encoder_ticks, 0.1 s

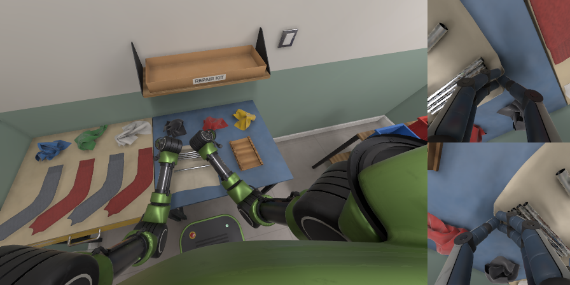R joints -25 6 98 -42 -80 -109, 555 -93 824, 19 0 -98, -70 71 -14, 0, tips 0 -6 146, 12 4 147, -12 4 147. L joints -20 5 100 -40 -77 -113, 561 133 824, 20 0 -98, 69 71 14, 0, tips 0 7 146, 12 -4 147, -12 -5 148. Torso joints 613. Base. Camera 100 -16 1604, 51 -12 -85, -23 -97 0
1763,2120,3162,1566,1140,811,0,0,-6,146,12,4,147,-12,4,147,1825,2103,3183,1589,1174,765,0,0,7,146,12,-4,147,-12,-5,148,613,0,0,2048

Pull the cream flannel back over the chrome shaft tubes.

1745,2074,3199,1526,1175,863,0,0,11,137,12,-10,141,-12,-10,140,1811,2057,3221,1555,1215,814,0,0,-12,136,12,9,140,-12,11,140,613,0,0,2048
